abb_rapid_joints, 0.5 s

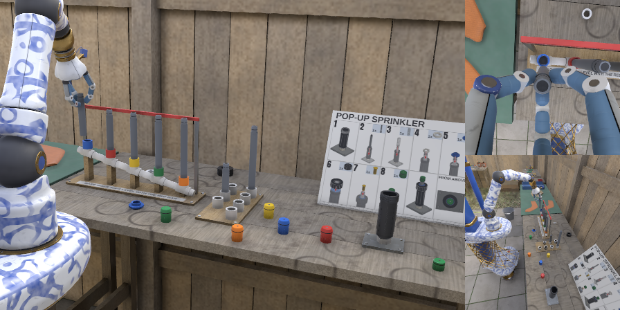R joints -22 23 18 83 -21 55 154, 550 301 275, 39 8 -92, -26 -95 -19, 16, tips 0 -16 146, 15 8 145, -13 7 146. Torso joints 498. Base. Camera -616 -843 581, 85 44 -28, 47 -88 3
MoveAbsJ [-22.4,23.2,18.3,82.9,-21.2,55.3,154.2], vmax, fine, tool0;
g_MoveTo 16.2;
Set_thumb [0.0,-16.4,145.8];
Set_index [14.9,8.3,145.5];
Set_middle [-12.9,7.3,145.8];
Set_torso [498.5];
Set_base [0.0,0.0,0.0];

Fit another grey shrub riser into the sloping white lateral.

MoveAbsJ [-21.7,27.2,17.9,79.2,-20.5,54.8,152.1], vmax, fine, tool0;
g_MoveTo 1.6;
Set_thumb [0.0,-0.5,137.8];
Set_index [-3.4,-3.4,134.4];
Set_middle [5.0,-3.7,134.7];
Set_base [0.0,0.1,0.0];
